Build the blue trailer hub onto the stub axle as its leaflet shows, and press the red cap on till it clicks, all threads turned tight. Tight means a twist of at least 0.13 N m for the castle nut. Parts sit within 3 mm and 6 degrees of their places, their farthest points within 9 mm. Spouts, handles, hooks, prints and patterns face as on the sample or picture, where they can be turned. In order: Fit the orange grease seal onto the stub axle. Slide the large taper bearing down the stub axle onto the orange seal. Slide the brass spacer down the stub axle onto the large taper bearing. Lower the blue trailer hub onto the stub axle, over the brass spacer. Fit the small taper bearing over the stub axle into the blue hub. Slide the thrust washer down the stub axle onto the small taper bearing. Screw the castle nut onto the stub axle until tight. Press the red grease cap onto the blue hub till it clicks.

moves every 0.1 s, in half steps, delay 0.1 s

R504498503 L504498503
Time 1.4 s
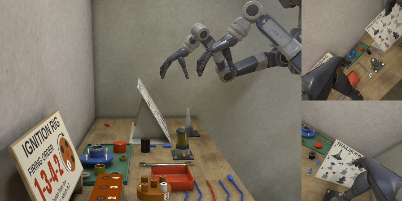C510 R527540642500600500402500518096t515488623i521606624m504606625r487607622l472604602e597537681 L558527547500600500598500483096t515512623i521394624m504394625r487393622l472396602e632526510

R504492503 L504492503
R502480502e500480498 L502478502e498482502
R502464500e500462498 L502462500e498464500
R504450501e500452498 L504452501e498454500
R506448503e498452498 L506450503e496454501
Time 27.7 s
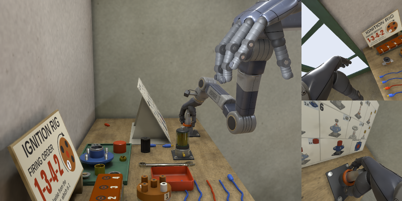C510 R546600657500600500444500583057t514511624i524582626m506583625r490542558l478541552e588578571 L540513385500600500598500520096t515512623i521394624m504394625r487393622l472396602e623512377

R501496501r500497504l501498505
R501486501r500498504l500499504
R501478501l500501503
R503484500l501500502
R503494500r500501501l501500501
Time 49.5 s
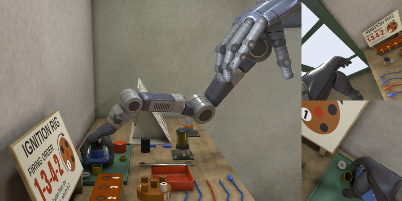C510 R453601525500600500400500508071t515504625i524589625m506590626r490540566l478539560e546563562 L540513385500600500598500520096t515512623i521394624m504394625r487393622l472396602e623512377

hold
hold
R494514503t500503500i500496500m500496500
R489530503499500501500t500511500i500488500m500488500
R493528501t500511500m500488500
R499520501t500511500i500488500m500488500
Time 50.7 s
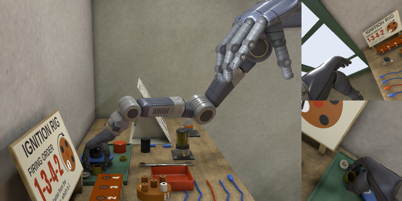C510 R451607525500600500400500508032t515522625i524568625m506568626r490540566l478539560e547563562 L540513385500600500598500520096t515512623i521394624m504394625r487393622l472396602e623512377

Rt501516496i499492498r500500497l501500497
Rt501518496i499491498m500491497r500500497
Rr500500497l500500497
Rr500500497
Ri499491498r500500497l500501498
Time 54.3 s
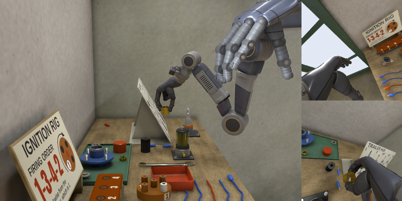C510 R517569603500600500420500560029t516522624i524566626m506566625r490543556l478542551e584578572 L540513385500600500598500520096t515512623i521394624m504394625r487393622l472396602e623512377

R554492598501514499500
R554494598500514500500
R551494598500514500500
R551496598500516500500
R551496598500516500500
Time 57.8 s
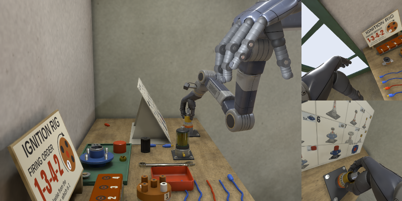C510 R545592658500600500444500583032t516521625i524567626m506567626r490543556l478542551e588577575 L540513385500600500598500520096t515512623i521394624m504394625r487393622l472396602e623512377

R503490500t500497499i500504499m500504499
R501486501t500493499i500509499m500510499r500499502l500499501
R501476501500496500500t500486500i500516500m500516500r500497503l500500503
R503462500500492500500t500480500i500522500m500522500r500498506l500499503
R503442497500488500500t499481500i500520500m500520500r500499504l501498506
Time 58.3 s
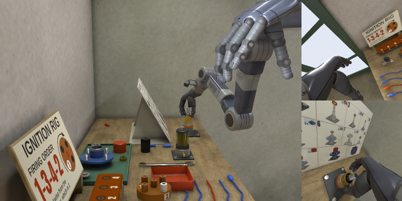C510 R546586658500600500442500581065t516506624i524586626m506586626r490540559l478541553e587576578 L540513385500600500598500520096t515512623i521394624m504394625r487393622l472396602e623512377

R499424490500484500500t499489500
R490420465500484500500r500500502l500500503
R484430438500484500500r500500502l500500502e496494518
R478448415499484499500r500500502e499502499
R475464404497484500500r500500502e497506483
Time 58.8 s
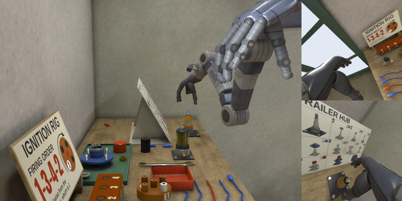C510 R543569648500600501431499573088t514495624i524598625m506598625r490540563l478540559e586574584 L540513385500600500598500520096t515512623i521394624m504394625r487393622l472396602e623512377

R473476398499484501500r500500502e497508475
R473480398499484501500r500500502
R467482401497482500500
R463486402499482499500
R454492405499484499500
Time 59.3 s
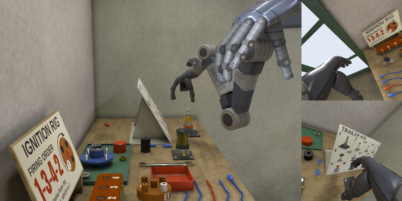C510 R534562620500600501421500561088t515495624i524598625m506598625r490540566l478540559e584576579 L540513385500600500598500520096t515512623i521394624m504394625r487393622l472396602e623512377

R447498409499484501500
R440502413499484501500
R434508419499484501500
R427514426499484501500
R423520433499484499500
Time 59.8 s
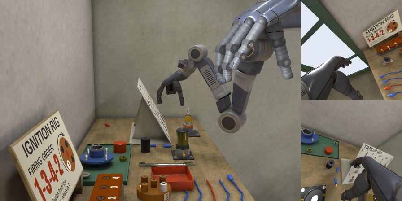C510 R516564594500600500412500547088t515495624i524598625m506598625r490540566l478540559e580577574 L540513385500600500598500520096t515512623i521394624m504394625r487393622l472396602e623512377

R420524438500484500500
R417528441499484501500e479494504
R416530443499482501500
R416528445499482501500
R416528445500484503500
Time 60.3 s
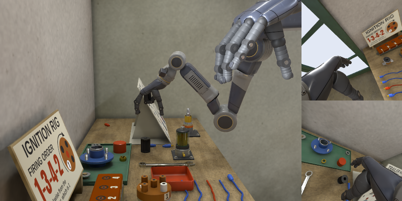C510 R492571578501600500405501533088t515495624i524598625m506598625r490540566l478540559e571574575 L540513385500600500598500520096t515512623i521394624m504394625r487393622l472396602e623512377

R416528445500484503500
R417528444499484501500
R416528445499484501500
R416528445500484503500
R417530447500484503500e449472500
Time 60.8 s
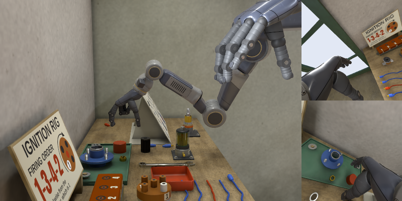C510 R469579562501600500402501518088t515495624i524598625m506598625r490540566l478540559e559569574 L540513385500600500598500520096t515512623i521394624m504394625r487393622l472396602e623512377

R417534447499484501500
R420536450499484501500
R434540458500484503500
R451542470500484503500
R472536486499486501500
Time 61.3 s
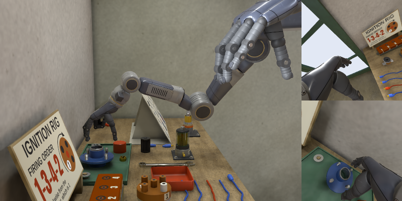C510 R450590549501600501400501503088t515495624i524598625m506598625r490540566l478540559e547562571 L540513385500600500598500520096t515512623i521394624m504394625r487393622l472396602e623512377

R489526497499490501500
hold
R503504503
R503500503499500501500
hold
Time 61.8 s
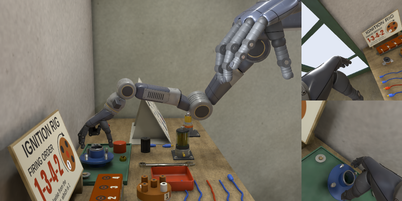C510 R448594548500600500400500498088t515495624i524598625m506598625r490540566l478540559e547562571 L540513385500600500598500520096t515512623i521394624m504394625r487393622l472396602e623512377

R500500503t500504500i500496500m500496500
R500514503t500512500i500488500m500488500
R499528501i500489500m500488500
R501528501t500510500i500489500m500488500
R501518501t500510500i500489500m500488500
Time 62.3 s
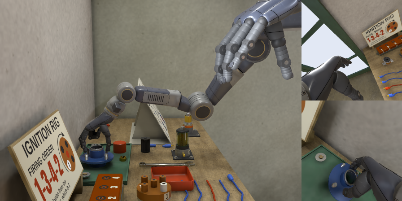C510 R447598548500600500400500498063t515507625i524585626m506585625r490540566l478540559e547562570 L540513385500600500598500520096t515512623i521394624m504394625r487393622l472396602e623512377

R501510501t500510500i500488500m500488500
Rt500510500i500488500m500488500
R503500500t500499500i500499500m500499500
Rt501516497i499493498m500493497r500500499l501500499
Rt503534492i498485496m499485494r500500497l501500497
Rt505544485i498478494m499479492
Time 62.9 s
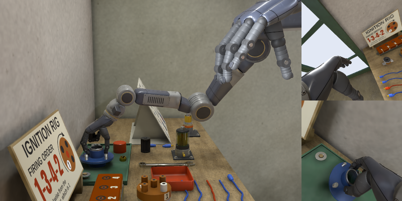C510 R447600548500600500400500498048t515514624i524576625m506576625r490540565l479540559e548563570 L540513385500600500598500520096t515512623i521394624m504394625r487393622l472396602e623512377

Rt504543486r500500497
Rt505545485i497475494m500476492r500500497l500500498
Rl500500498
Rr500500497l500501498
hold
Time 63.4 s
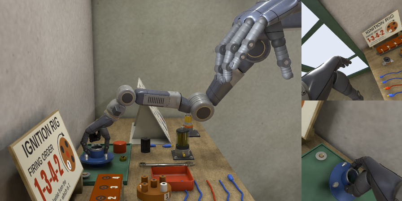C510 R447600548500600500400500498046t515515625i524576625m506576625r490540560l479540554e548563570 L540513385500600500598500520096t515512623i521394624m504394625r487393622l472396602e623512377

Rt504545484r500501497l500501498
hold
hold
R503482500r499501498l500501498
R504464501
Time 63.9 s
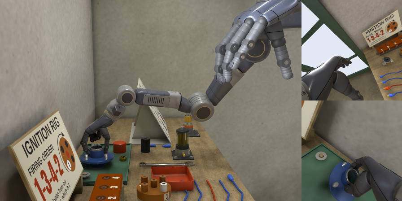C510 R448600548500600500400500498046t515515624i524576626m506576625r490541557l478541552e548563570 L540513385500600500598500520096t515512623i521394624m504394625r487393622l472396602e623512377

R508434506500500503500
R517402514t504544484r500502499e491486520
R541392530t504542486i498477494m499478492
R565392543500502503500t504540487i498478494m499479492r500501500
R577410550t504539488i497479494
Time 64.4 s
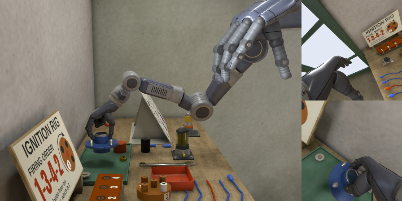C510 R456583554500600500400500499046t515515625i525576626m507576626r490543556l478542551e551564575 L540513385500600500598500520096t515512623i521394624m504394625r487393622l472396602e624512377

R579426552t503538489i497479495m499480493
R583446553t503537489i497480495
R583448553500502500500
R586450553t503536489
R587450555m500481493
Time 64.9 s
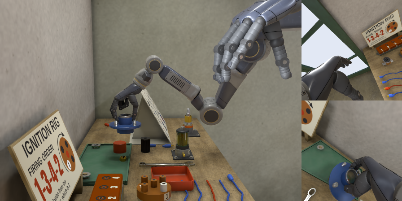C510 R478571568500600500400500501046t515515625i524576626m506576626r490543556l478542551e563569579 L540513385501600500598499520096t515512623i521394624m504394625r487393622l472396602e624512377

R587450555e535512516
R587450555500502500500t503538489m500480493e532510519
R584450555e528506517
R584450555e522504517
R584452555e520504520
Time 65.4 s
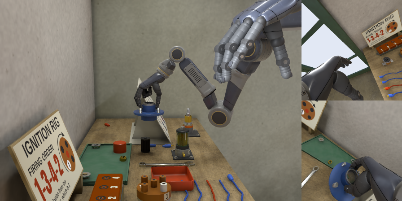C510 R501561584499600500400499502046t515515625i524576626m507576626r490543556l478542551e572572581 L540512385500600500598500520096t515512623i521394624m504394625r487393622l472396602e624512377

R586454556e517502526
R581456557500502500500e514500528
R573460560e524494541
R569466567e542488557
R569470576e556484563
